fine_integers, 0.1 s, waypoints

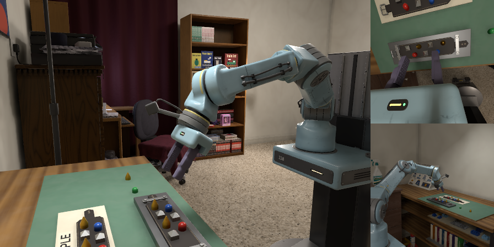R 788 296 911, 55 3 -83, 4 -100 -1, 50. Base. Camera 965 822 1095, -37 -91 -17, -93 38 0
78823,29562,91124,-29823,-559,-9041,4972,0,0,0

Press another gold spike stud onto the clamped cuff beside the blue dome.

76980,32006,93190,-29962,11,-9163,4971,55,1,-2
